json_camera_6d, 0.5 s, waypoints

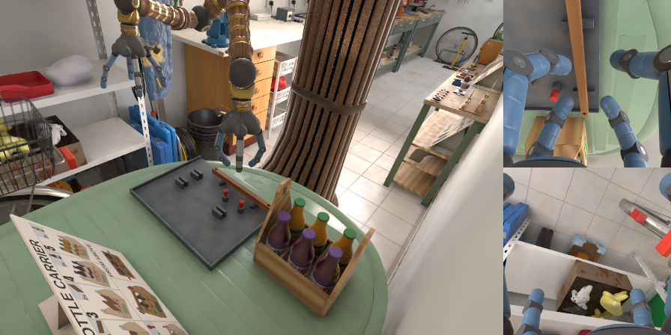R -458 -329 1090, -12 84 53, -88 15 -44, 195, tips 0 -110 179, 109 0 179, 0 109 179, -109 0 179. L -40 -20 922, -5 88 47, -2 -47 88, 69, tips 0 49 179, 39 0 179, 0 -39 179, -38 0 179. Base. Camera 1384, 10 -79 -60
{"right": {"position": [-0.458, -0.329, 1.090], "rotation": [0.451, 0.520, -0.725, -0.884, 0.148, -0.444], "gripper": 0.195, "thumb": [0.000, -0.110, 0.179], "index": [0.109, 0.000, 0.179], "middle": [0.000, 0.109, 0.179], "ring": [-0.109, 0.000, 0.179]}, "left": {"position": [-0.040, -0.020, 0.922], "rotation": [-0.999, -0.034, -0.036, -0.015, -0.474, 0.880], "gripper": 0.069, "thumb": [0.000, 0.049, 0.179], "index": [0.039, 0.000, 0.179], "middle": [0.000, -0.039, 0.179], "ring": [-0.038, 0.000, 0.179]}, "base": [0.000, 0.000, 0.000]}

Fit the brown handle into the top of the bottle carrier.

{"right": {"position": [-0.458, -0.329, 1.090], "rotation": [0.451, 0.520, -0.725, -0.884, 0.147, -0.444], "gripper": 0.195, "thumb": [0.000, -0.110, 0.179], "index": [0.109, 0.000, 0.179], "middle": [0.000, 0.109, 0.179], "ring": [-0.109, 0.000, 0.179]}, "left": {"position": [-0.093, -0.018, 0.958], "rotation": [-0.998, 0.068, -0.004, -0.035, -0.451, 0.892], "gripper": 0.037, "thumb": [0.000, 0.034, 0.178], "index": [0.024, 0.000, 0.177], "middle": [0.000, -0.023, 0.178], "ring": [-0.023, 0.000, 0.177]}, "base": [0.000, 0.000, 0.000]}
